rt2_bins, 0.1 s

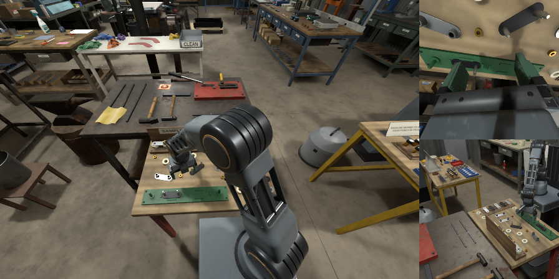R 382 265 100, -1 0 -100, 36 -93 -1, 92. Base. Camera 19 163 724, 66 -3 -75, -5 -100 0

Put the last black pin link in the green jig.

0 143 116 128 129 129 146 6 128 128 128
